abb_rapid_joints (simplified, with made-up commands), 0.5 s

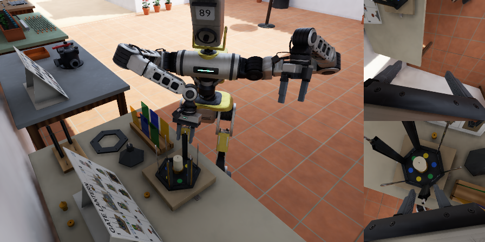R joints 118 17 -116 119 -91 68 108, 386 -45 175, 29 -5 -95, -17 -98 0, 46. L joints 154 78 -110 118 -73 104 -94, 347 340 403, 39 0 -92, -65 71 -28, 110. Torso joints 356. Base. Camera 1136 116 873, -77 -18 -62, -21 98 -1
T_ROB_R: MoveAbsJ [118.2,17.4,-116.5,118.7,-90.9,67.8,108.4], v10, fine, tool0;
T_ROB_R: g_MoveTo 46.2;
T_ROB_L: MoveAbsJ [154.1,78.0,-109.8,118.4,-72.5,103.9,-94.0], v10, fine, tool0;
T_ROB_L: g_MoveTo 110.0;
Set_torso [356.0];
Set_base [0.0,0.0,0.0];

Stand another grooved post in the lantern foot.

T_ROB_R: MoveAbsJ [126.7,28.8,-112.0,120.0,-80.3,74.8,97.6], v200, fine, tool0;
T_ROB_L: MoveAbsJ [154.0,78.1,-109.9,118.7,-72.6,103.8,-93.9], v10, fine, tool0;
Set_torso [357.4];
Set_base [-0.2,0.0,0.0];
